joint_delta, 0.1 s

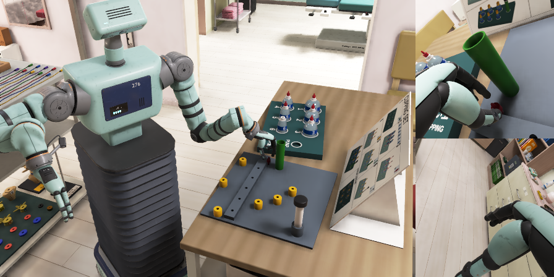R joints 14 86 11 127 100 -92 68, 428 -366 231, 0 0 -100, 100 0 0, 81, tips 13 -10 103, 18 89 104, 3 90 105. L joints 12 11 12 126 25 -132 108, 415 395 53, 21 -1 -98, -26 -96 -4, 12, tips 13 -22 104, 13 -56 105, 5 -37 63. Torso joints 240. Base. Camera 1306 -507 925, -69 48 -53, 59 81 -3

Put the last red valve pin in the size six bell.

L485510486484488535505499t500500500i500500500m500500500 B500500500
